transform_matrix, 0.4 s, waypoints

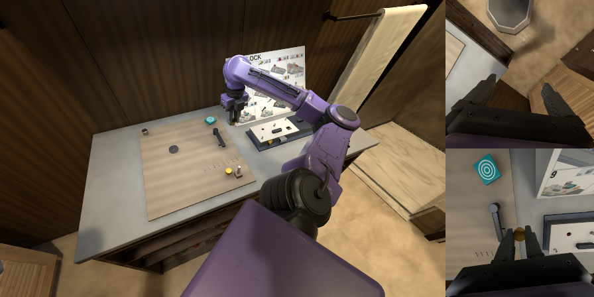R 389 -519 102, 1 0 -100, -43 -90 -1, 24. L 408 190 228, 0 0 -100, 0 100 0, 94. Base. Head -53 49. Camera 97 -62 550, 39 -52 -76, -80 -60 0
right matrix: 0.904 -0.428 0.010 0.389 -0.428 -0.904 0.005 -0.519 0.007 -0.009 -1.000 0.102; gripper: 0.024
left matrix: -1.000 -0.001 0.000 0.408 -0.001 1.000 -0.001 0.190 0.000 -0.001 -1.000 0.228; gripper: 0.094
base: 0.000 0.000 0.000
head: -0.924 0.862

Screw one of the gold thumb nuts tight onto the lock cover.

right matrix: 0.986 -0.167 0.001 0.280 -0.167 -0.986 0.000 -0.657 0.002 0.000 -1.000 0.100; gripper: 0.000
left matrix: -1.000 -0.002 0.001 0.408 -0.002 1.000 -0.001 0.190 -0.001 -0.001 -1.000 0.228
